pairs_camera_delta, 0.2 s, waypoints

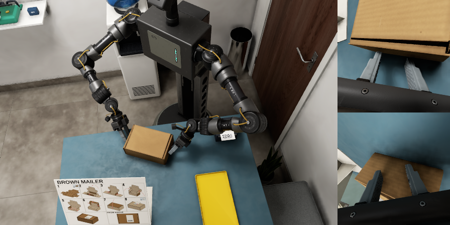R -239 142 1639, 37 89 27, 30 -39 87, 44. L 20 205 1578, -56 66 50, 31 -39 87, 44. Base. Camera 1489, -7 -53 -84

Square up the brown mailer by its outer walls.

R: position x=+4 y=+0 z=-1 rotation rx=+0.0 ry=+0.2 rz=+0.0 | L: position x=-5 y=-2 z=+1 rotation rx=+0.1 ry=-0.1 rz=+0.1 | base forward=+0 left=+0 turn_left=+0.0
